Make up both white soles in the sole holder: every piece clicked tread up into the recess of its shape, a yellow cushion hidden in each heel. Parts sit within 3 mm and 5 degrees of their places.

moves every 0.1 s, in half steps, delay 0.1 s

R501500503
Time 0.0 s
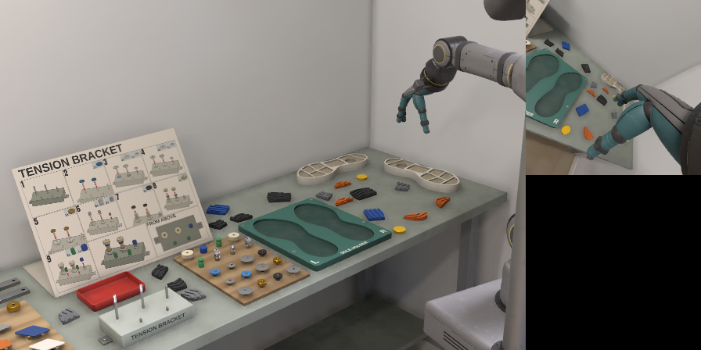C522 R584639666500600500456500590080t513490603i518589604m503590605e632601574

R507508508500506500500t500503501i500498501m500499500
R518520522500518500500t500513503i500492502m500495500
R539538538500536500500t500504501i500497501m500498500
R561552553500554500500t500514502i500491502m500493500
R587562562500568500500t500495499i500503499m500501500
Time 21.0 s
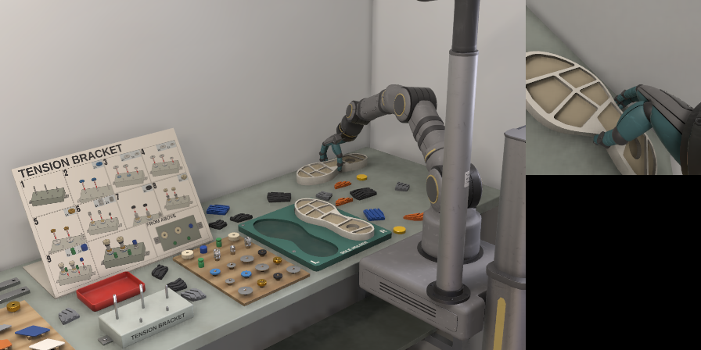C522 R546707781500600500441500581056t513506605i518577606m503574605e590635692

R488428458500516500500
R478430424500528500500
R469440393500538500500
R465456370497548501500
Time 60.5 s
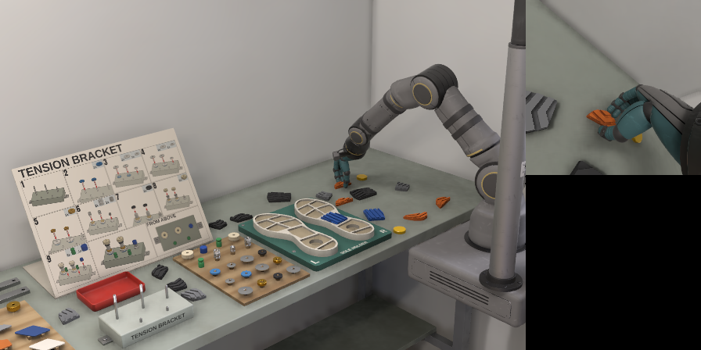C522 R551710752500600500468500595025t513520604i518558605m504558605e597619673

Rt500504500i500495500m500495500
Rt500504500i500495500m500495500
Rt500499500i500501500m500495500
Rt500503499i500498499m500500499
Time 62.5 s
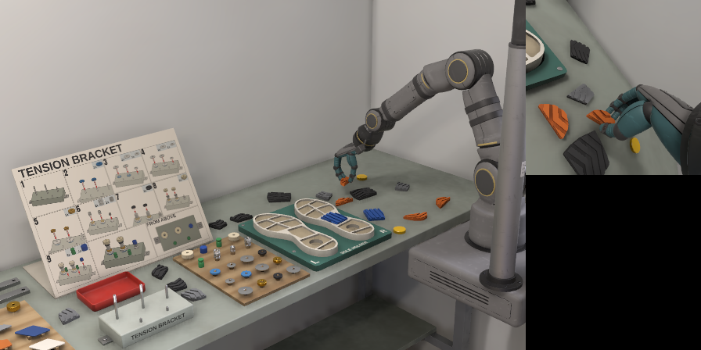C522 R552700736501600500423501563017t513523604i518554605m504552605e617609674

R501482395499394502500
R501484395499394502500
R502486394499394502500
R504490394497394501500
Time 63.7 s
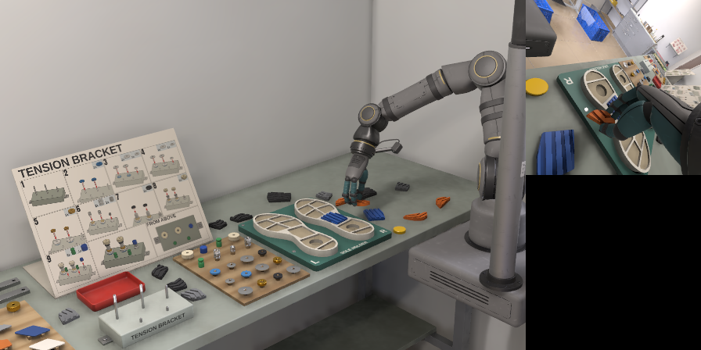C522 R554696687500600501446501416017t513523604i518554605m504552605e633615687

R504504394499396497500
R503508401499400497500
R503510405499406497500
R503514423498422499500
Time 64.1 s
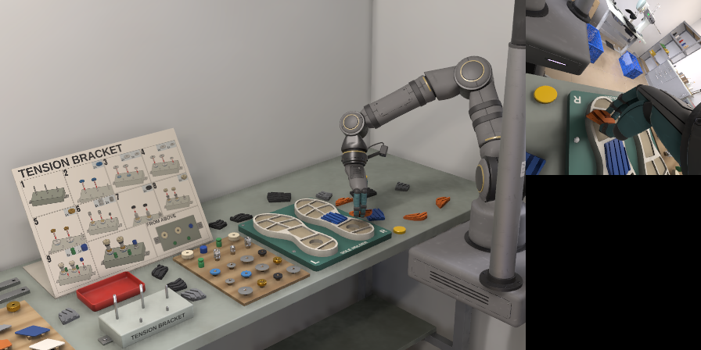C522 R554697670500600501499501400017t513523604i518554605m504552605e625619692

R502516438500438500500
R502514461500462500500
hold
hold
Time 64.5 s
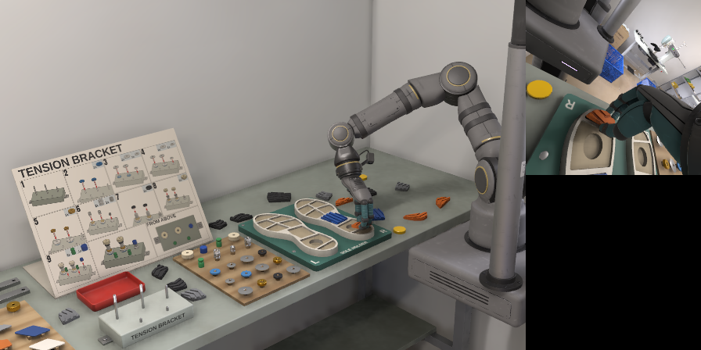C522 R554700661500600501531501405017t513523605i518554605m504552605e616623693

hold
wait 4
R502504501497494501500
R503510499496490500500
R501512498
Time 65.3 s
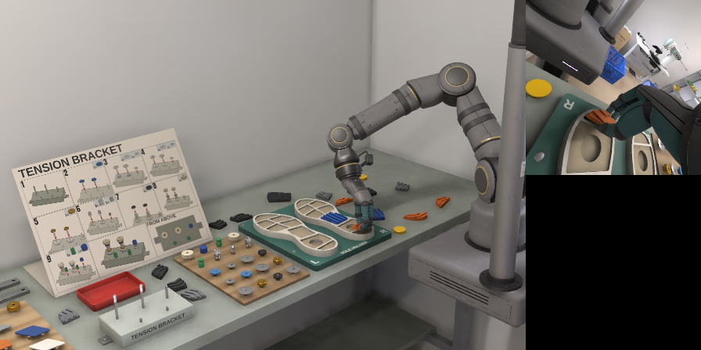C522 R554700660500600501533500406017t513523605i518554605m504552605e615623693

R500510500
hold
hold
hold
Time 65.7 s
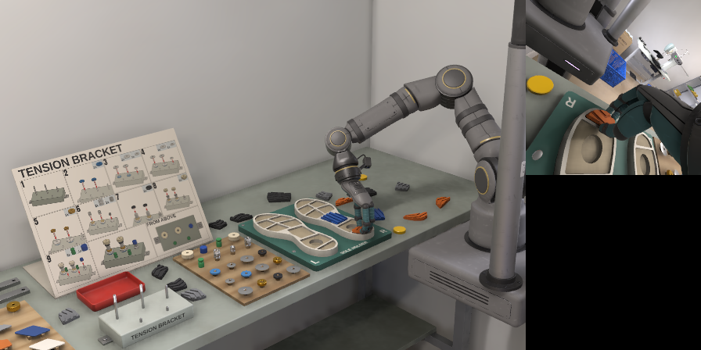C522 R555702660500600499537499407017t513523605i518554605m504552605e613625694

R502500501
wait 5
Rt501505499i499496499m500498499
Rt501500500i500499500m500499500
Rt500499500i500501500m500501500
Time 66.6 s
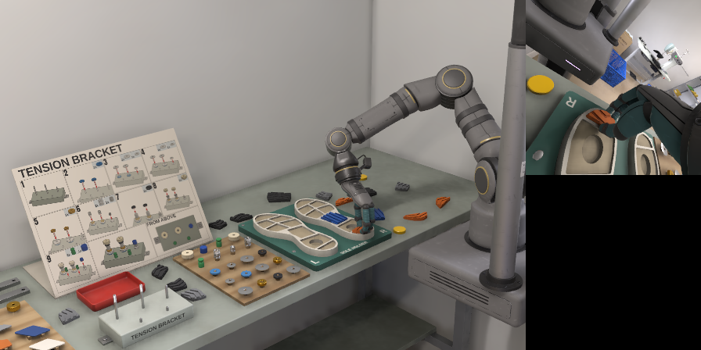C522 R555702660500600499537499407018t513523605i518554605m504552605e613625694

Rt500499500i500502500m500502500
Rt499498500i500503500m500503500
Rt500497500i500503500m500503500
Rt500496500i500504500m500505500
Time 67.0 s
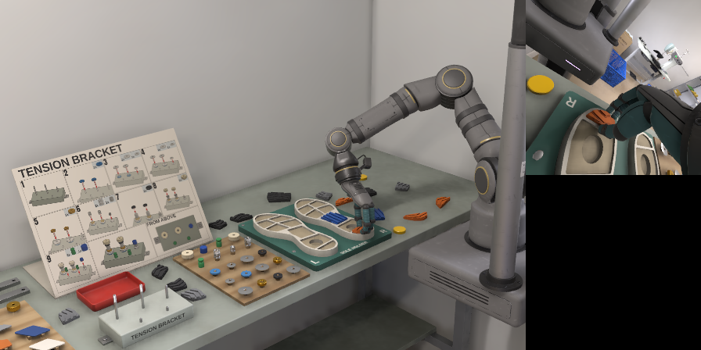C522 R555702660500600499537499407022t513521605i518556606m504554605e613625694

Rt500499500m500505500
hold
hold
R500492500505500503500
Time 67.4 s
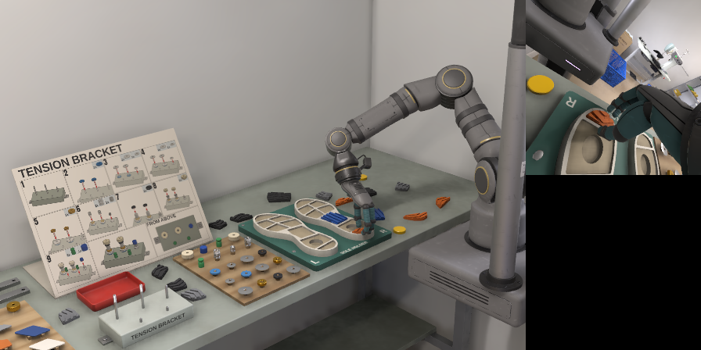C522 R555702660500600499537499407029t513518605i518560606m503560605e613625694

R501478498517500506500
R501470503525500508500
R501470512525500508500
R499480524517500506500
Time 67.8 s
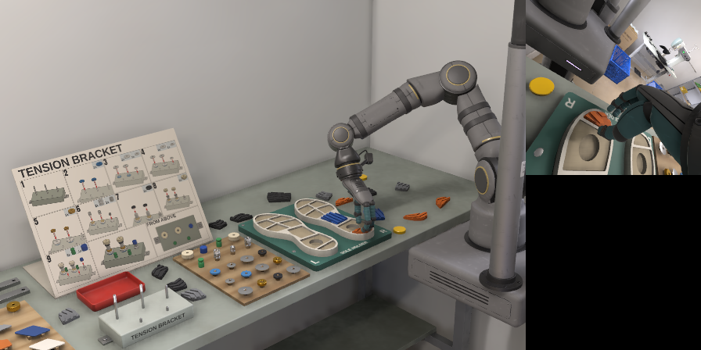C522 R555699660497600507537508407029t513519605i518560606m503560605e615622691

R498492535
R498504535504500502500
R498518526
R500528513
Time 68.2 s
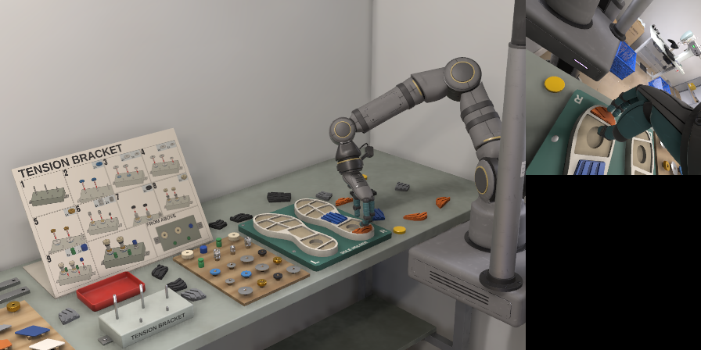C522 R554698665495599513536513408029t513519605i518560606m503560605e616619689

R500532504
R502528501
R501524503
hold
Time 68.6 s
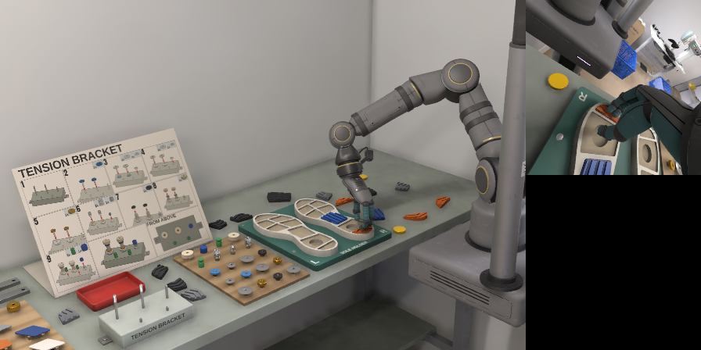C522 R554701665495599512536513408026t513519605i518557604m504558605e615621690

Ri500504501
R498510508m500504502
R498496508i500506502
R499490506m500505502
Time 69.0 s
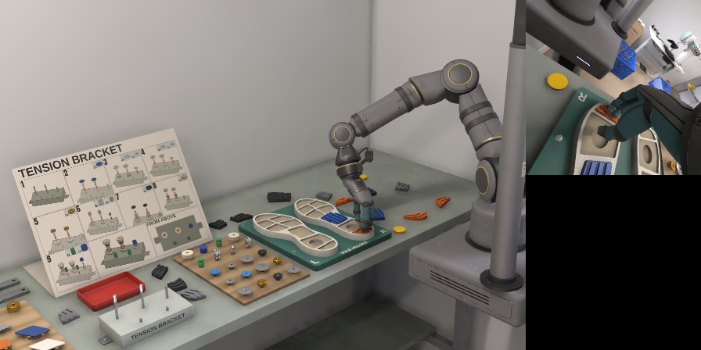C522 R554701665496599512536513408026t513519605i518557604m504558604e615621691

R498490504i499505502
Ri499504501
Ri500501500m500499500
Ri500498499
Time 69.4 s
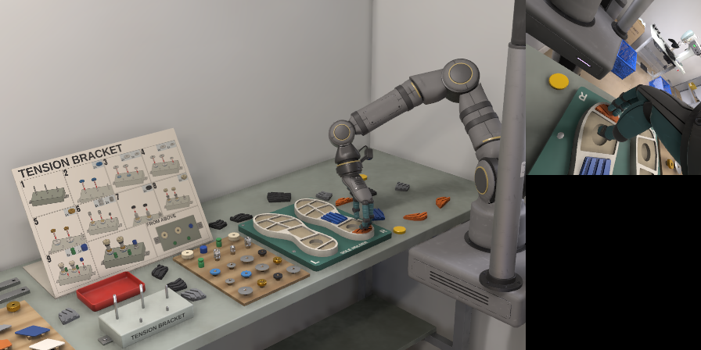C522 R554700666495599513536514408031t513519605i517563606m503562606e616620690

Ri501497499m500498499
R503496504t499498500i500500499m500501500
R514486512500502500500t499492500i500507500m500507500
R529472523498508499500m500508500
R557466547494516499500
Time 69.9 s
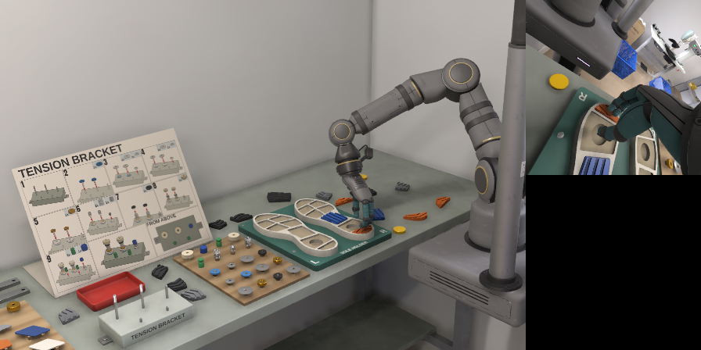C522 R554699666495599513536514408033t513517605i518563605m503562606e616620690

R584468569490522497500
R609478591487530495500
R623488602485532495500
R625502603485534495500
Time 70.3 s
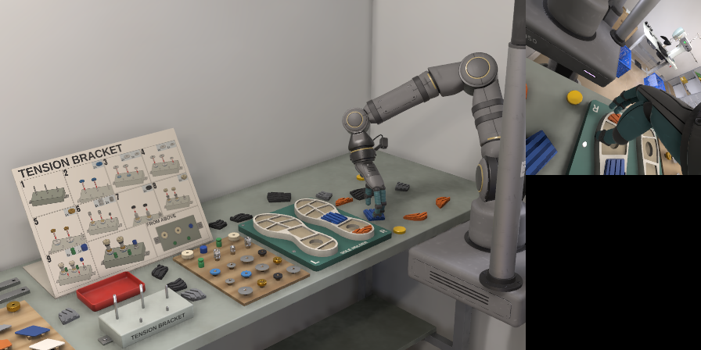C522 R565694675497600509527510404044t512511605i517568605m503568605e628616688

R618512595486532497500
R597526578490526497500
R572534557492518498500
R541528534
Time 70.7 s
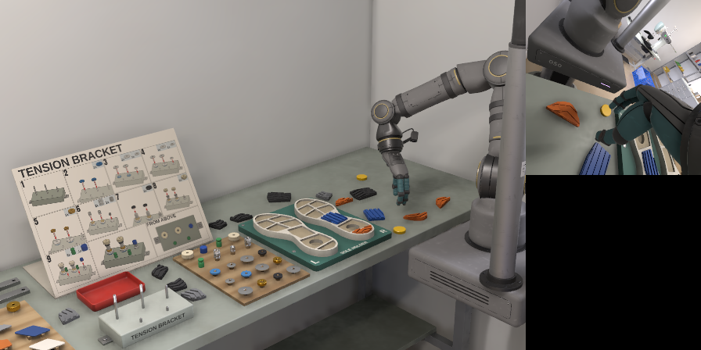C522 R583695690499600502510502400044t512511605i517568605m503568605e643616687

R521518517
hold
R502502501500502500500
R500500500
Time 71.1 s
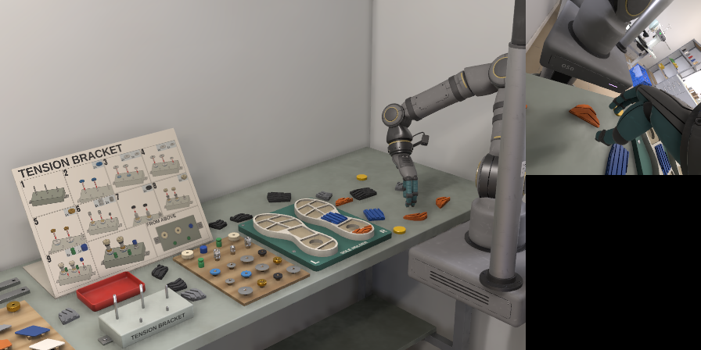C522 R588699694500600500506500400044t512511605i517568605m503568605e646617688

hold
hold
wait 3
R512514495501498498500
R525528490501496498500
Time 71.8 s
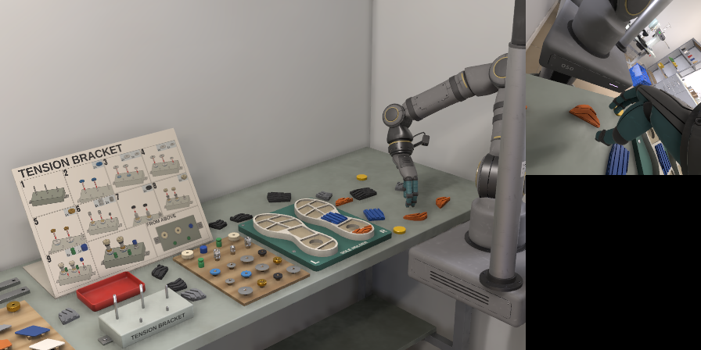C522 R588699694500600500505500400044t512511605i517568605m503568605e646617688

R534542490
R535548493
R524548497
R513544500
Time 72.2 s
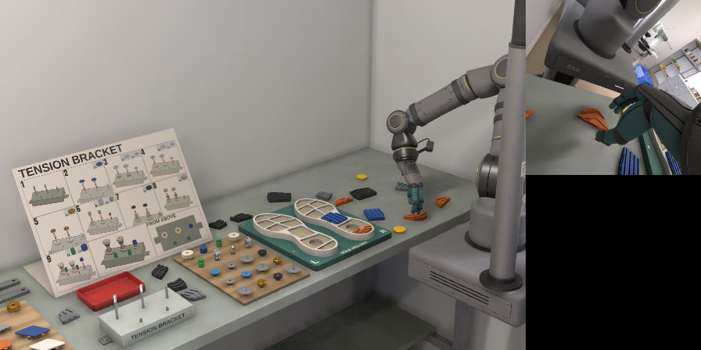C522 R592704692501600500506500400044t512511605i517568605m503568605e648618688

R504532500
hold
hold
Rt501500500
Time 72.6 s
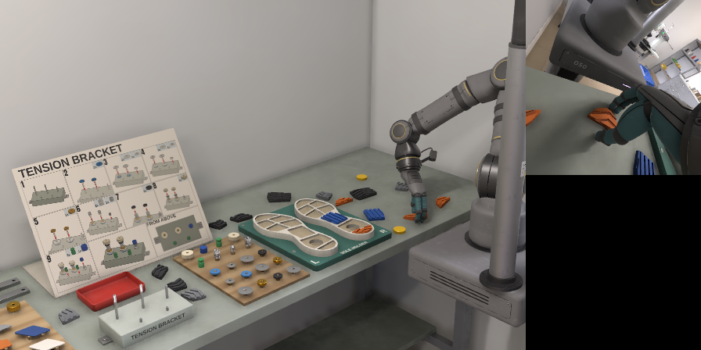C522 R594710692500600500506500400044t512511605i517568605m503568605e648620690

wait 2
R499498502t501507500i500494500m500495500
R499496502t500512500i500489500m500489500
Rt500512500i500488500m500488500
Rt500512500i500488500m500488500
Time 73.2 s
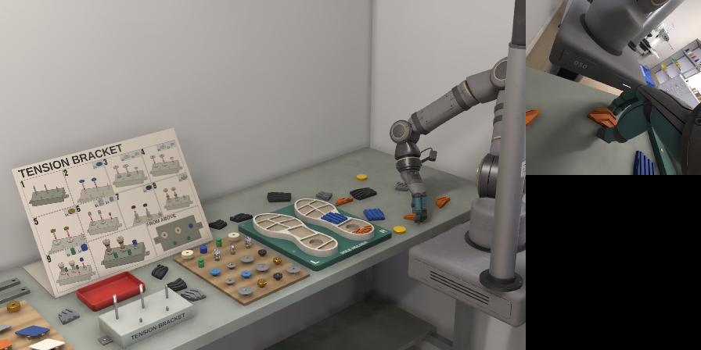C522 R594710692500600500506500400030t513518605i517560605m504561605e648620690

Rt500501500i500499500m500501500
Rt501505498i500497498m500502499
Rt501510497i500495498m500501499
Rt501510497i500494498
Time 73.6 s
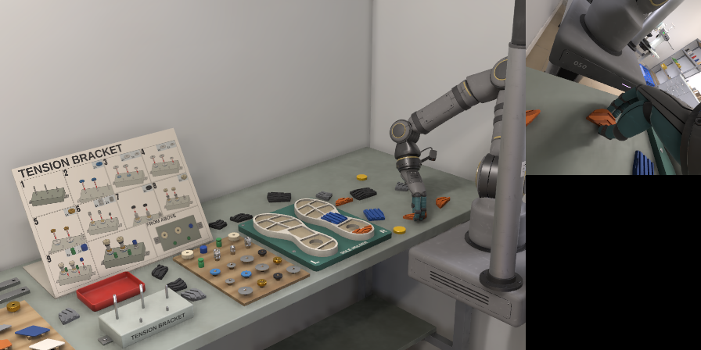C522 R594709692500600500506500400025t513521605i518558605m503558605e648620690

R500488500500502500500t501510497i500491498m500497499
R496468500500504500500m500496499
R476452499500520500500t501509498
R447448498500544500500i499491498
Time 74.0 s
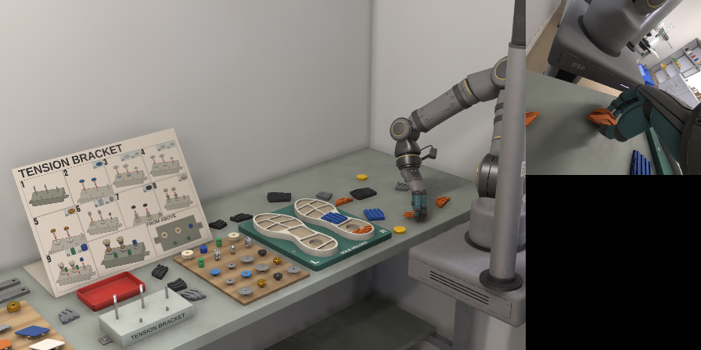C522 R594707692501600500505500400023t512522604i518558605m503557604e648619689

R417454496500570500500
R393464495500588500500
R379472495499598502500
R375478495499602502500
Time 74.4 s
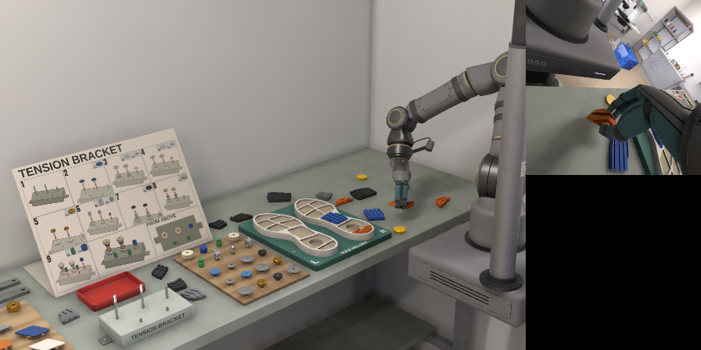C522 R582700691501600501471501404023t512521604i518557605m503556604e646616685

R373484494501606503500
R373486494501606503500
R373488494501606503500
R373490494501606503500
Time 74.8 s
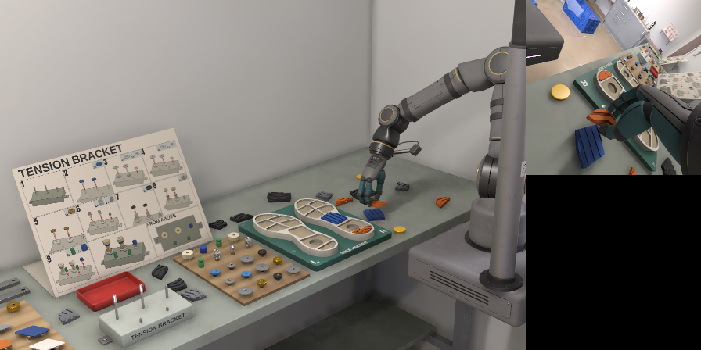C522 R562697690502600501425502434023t512521604i518557605m503556604e641612681

R373494494501606503500
R373496494502606501500
R379496495501600503500
R393494495503590504500e414488439
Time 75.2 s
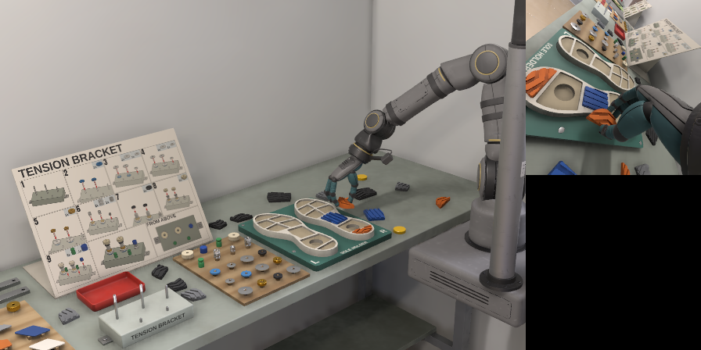C522 R543697689503600500401503485023t512521604i518557605m503556604e630607674

R406492495502578505500e423496443
R412492496502572505500e426502447
R412494496503570504500e421510447
R412496496503570504500
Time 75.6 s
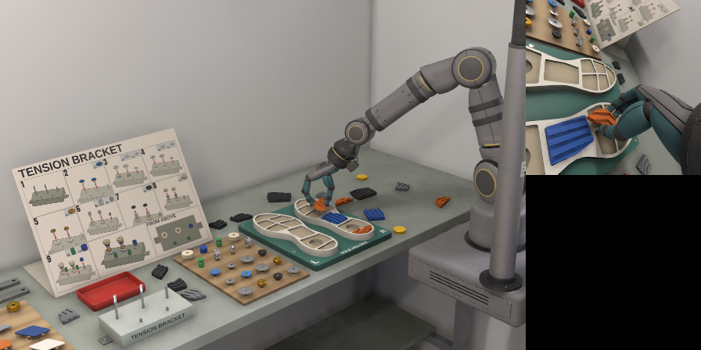C522 R528697688502600499404502527023t512521604i518557605m503556604e617606665

R405498497504576502500
R395500499505586503500
R386502499506594501500
R385504498506596501500
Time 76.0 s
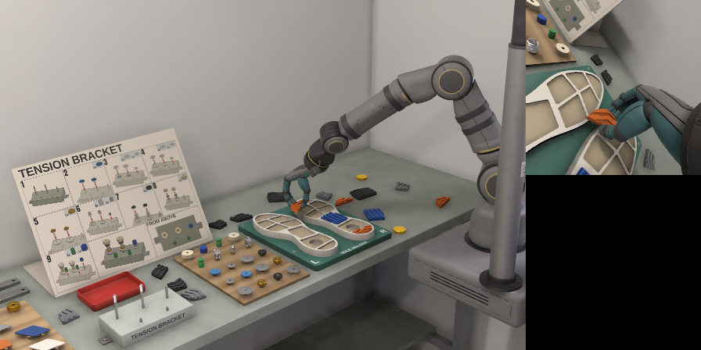C522 R514697687502600498423503563023t512521604i518557605m503556604e603609658

R394508496505588503500
R415516495504572502500
R439518496504552502500
hold
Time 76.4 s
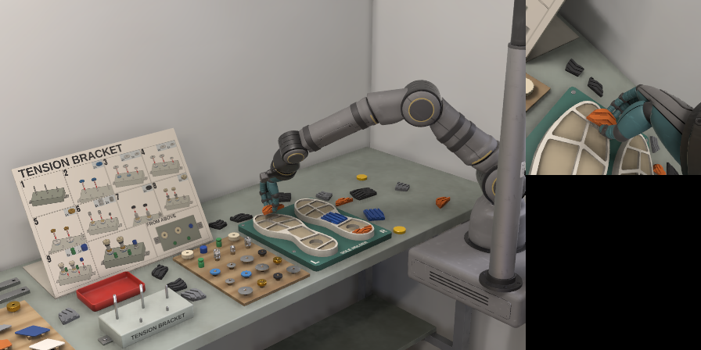C522 R497698687501600499458501591023t512521604i518557605m503556604e585622652

R487506500502514501500
hold
Rt502511498m500499500
hold
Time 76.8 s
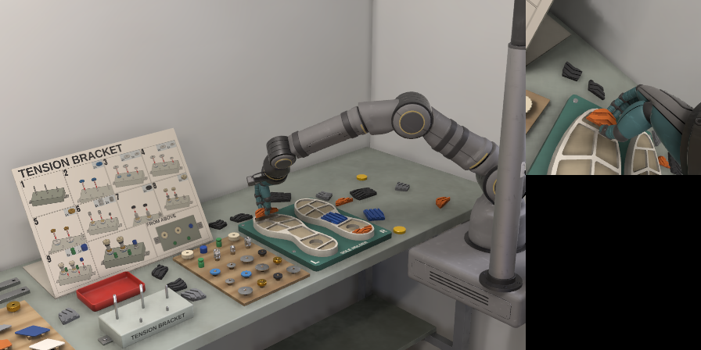C522 R495700686501600500467500594023t512521604i518557605m503556604e580629651

hold
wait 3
R500506500500498500500
R499512497501494498500
R499514497
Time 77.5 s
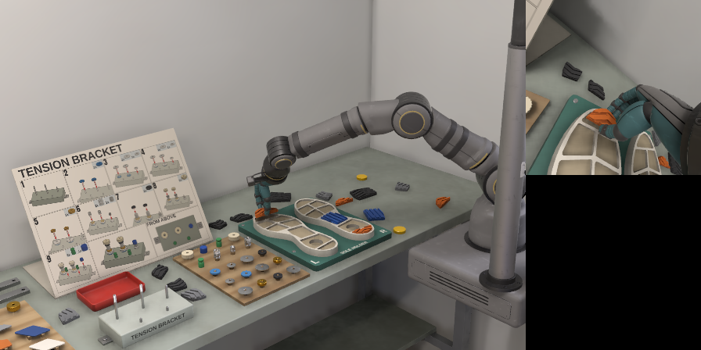C522 R494700686501600500467500594023t513521605i518557605m503556605e580629651

R501512498
hold
hold
hold
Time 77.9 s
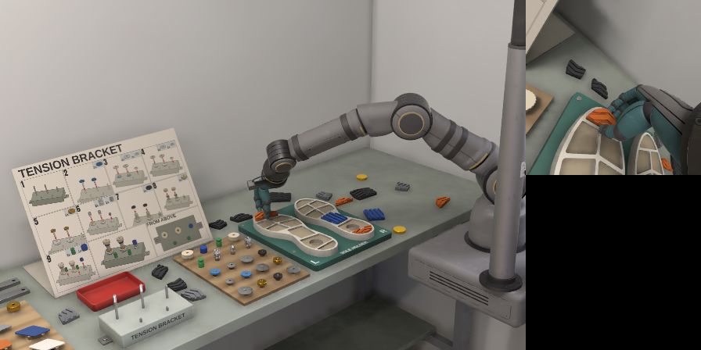C522 R494702686501600501464500593023t513521605i518557605m503556605e579629651

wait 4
Rt501505499i500496499
Rt500499500i500499500m500499500
R501500503i500501500m500501500
Rt500499500i500502500m500502500
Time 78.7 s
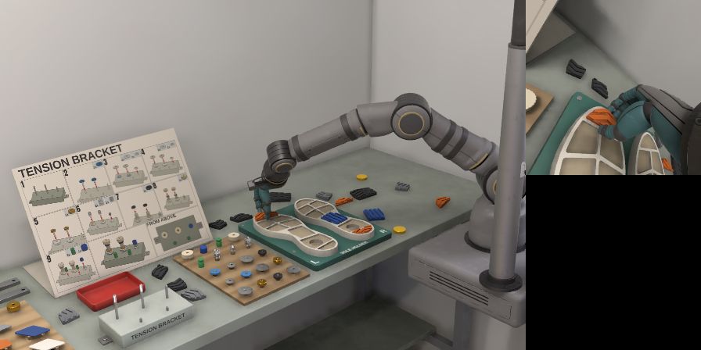C522 R494702686501600501464500593025t513520605i518558606m503556605e579629651

Rt500499500i500503500m500503500
Rt500498500i500503500m500504500
Rt500495500i500503500m500504500
Rm500503500
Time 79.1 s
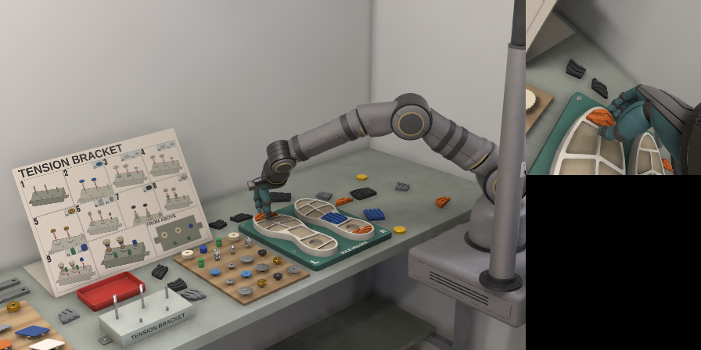C522 R494702686501600501464500593029t513518605i518561606m503560605e579629651

Rt500496500
Rt500499500
R501490503494500499500t500501500m500501500
R501476503484500496500
R500468500476500495500
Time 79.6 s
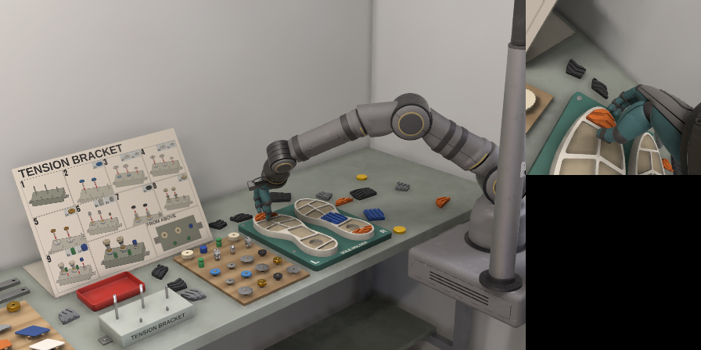C522 R494702686502600500464500593035t513515605i518563606m503562605e579629651

R505468491476500495500
R506478479
R510490467490500497500
R509504469
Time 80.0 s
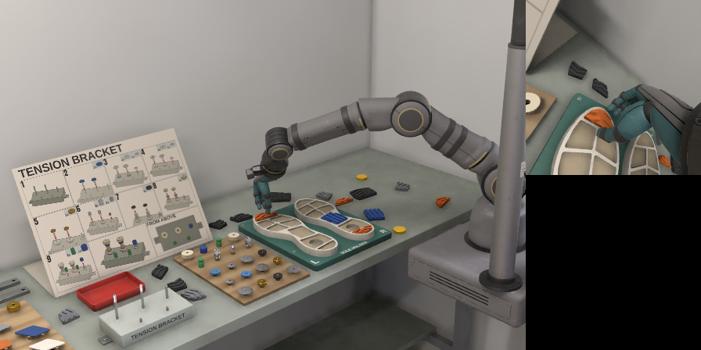C522 R495698685504599489465512593034t513516605i518563606m503563605e580629654

R509518478
R505528489
R504530497
R502526501
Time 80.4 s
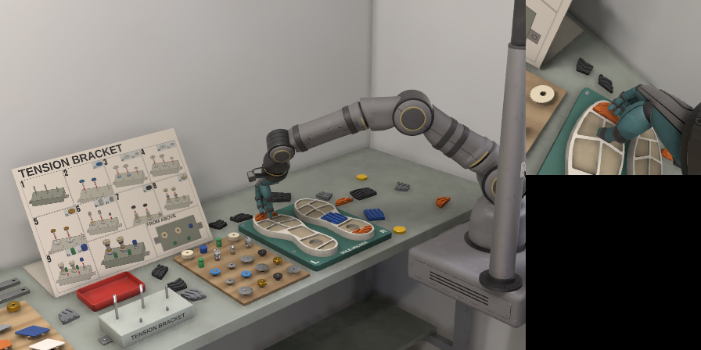C522 R496699680505599487465514593034t513516605i518563606m503563605e580628653

R502526501
hold
R503522499m500501501
R503512499i500503501
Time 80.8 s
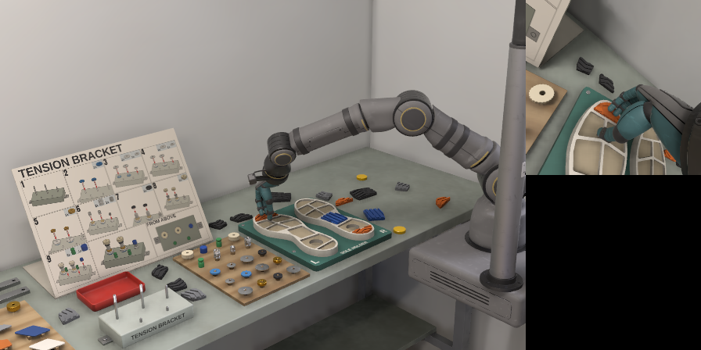C522 R496701681504599488465512593033t513516605i518561605m503562604e580628653

R503498499i500504501
R503492499m500502501
R503492499i500504501m500502501
hold
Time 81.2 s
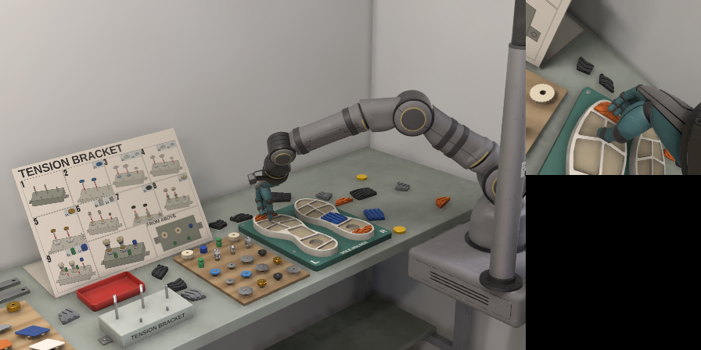C522 R496700680504599488465513593034t513516605i518562605m503563605e580628653

Ri500501500
Ri500499500m500499500
Ri500498500
R503496504
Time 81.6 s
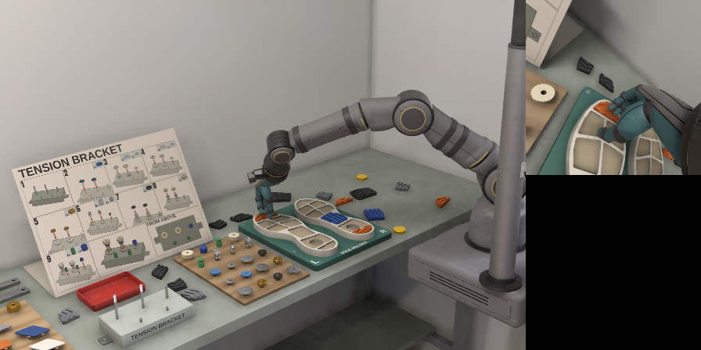C522 R496700680505599487465514593035t513516605i518564606m503563606e580628653

R514486512502500501500
R533474523
R563466543504500502500
R594466563505500503500
R620474581507500504500
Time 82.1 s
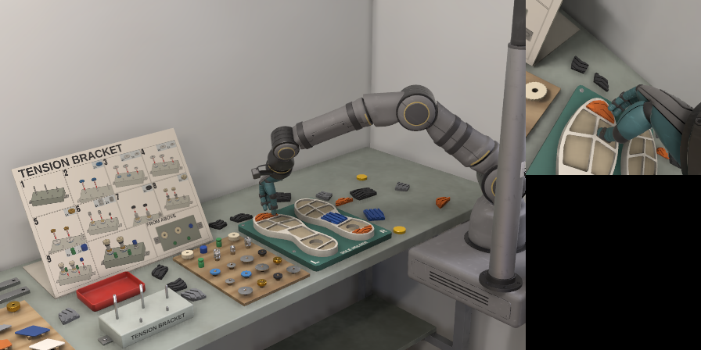C522 R500697683505599488465513593034t513516605i518563606m503563606e584624653

R636480591508498502500
R644488597508498502500
R647494599508498502500
R649500600510500503500
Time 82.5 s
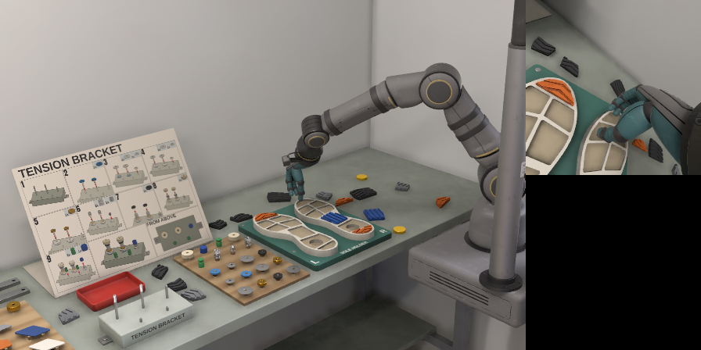C522 R518693696503600492464508593034t513516605i518563606m503563606e598612655

R649506600510500503500
R641514593508500502500
R631520586506498501500
R604528568506498501500
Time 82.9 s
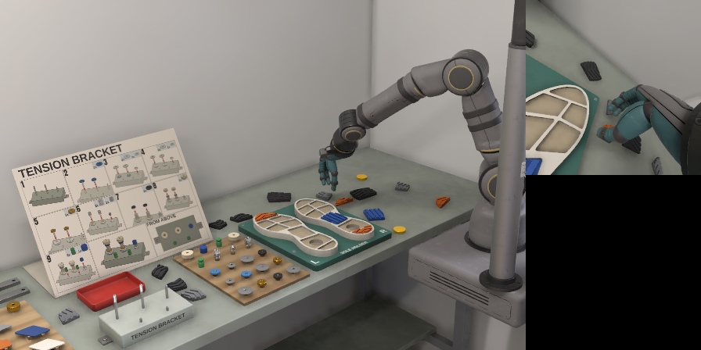C522 R541694712501600497463503593034t513516605i518563606m503563606e611606655

R579532551
R547526531
R523516516
hold
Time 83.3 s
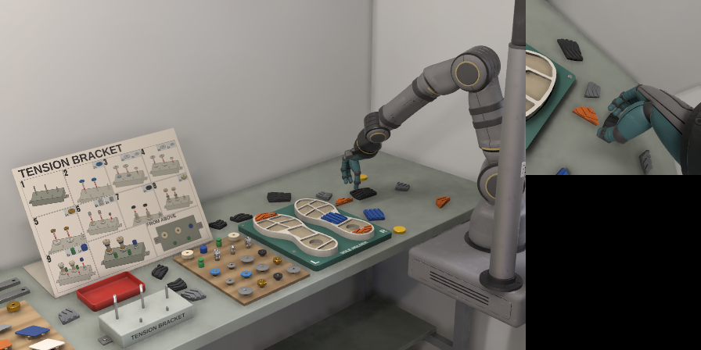C522 R555698721500600500462500593034t513516605i518563606m503563606e615605656

hold
hold
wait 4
R483514507499502502500
R468528511
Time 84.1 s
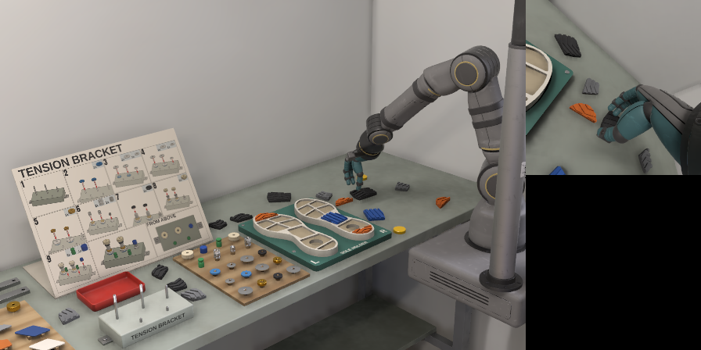C522 R556699722500600500462500593034t513516605i518563606m503563606e615605657

R458544508
R459550502
R472548497
R483542498
